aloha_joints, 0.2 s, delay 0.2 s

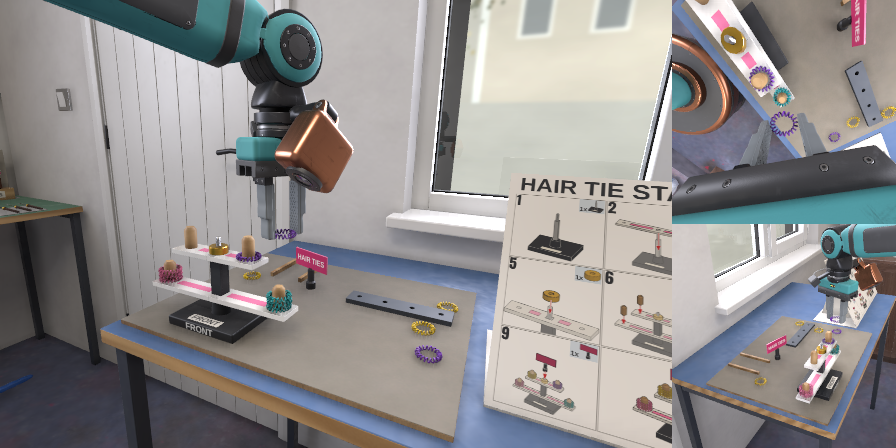R joints 32 -3 105 -1 78 82, 537 -295 941, 0 -1 -100, 91 -40 0, 37. Camera 124 -531 1059, 91 35 -23, 36 -93 3
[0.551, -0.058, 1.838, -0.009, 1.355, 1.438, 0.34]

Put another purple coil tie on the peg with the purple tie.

[0.454, -0.101, 1.871, 0.001, 1.367, 1.526, 0.30]
